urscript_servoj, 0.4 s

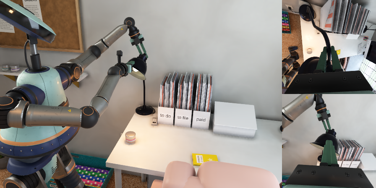R joints 77 -22 -69 74 -120 24 9, 351 391 507, 8 100 -5, 100 -8 1, 0. L joints 4 95 35 76 -92 104 90, 371 610 484, 41 5 -91, 89 21 41, 13. Torso joints 390. Camera 726 -875 892, -23 89 -40, 97 25 0
servoj([1.3497, -0.3761, -1.2043, 1.2891, -2.0925, 0.4142, 0.1576]) # right
rq_move(255) # right
servoj([0.0653, 1.6615, 0.6074, 1.3329, -1.5982, 1.8177, 1.5755]) # left
rq_move(214) # left
set_torso([0.390])

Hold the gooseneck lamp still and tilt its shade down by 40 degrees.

servoj([1.2578, -0.3605, -1.2539, 1.3075, -2.1582, 0.3675, 0.1554]) # right
servoj([0.0694, 1.6626, 0.6109, 1.3411, -1.5985, 1.8224, 1.5830]) # left
rq_move(255) # left
set_torso([0.391])
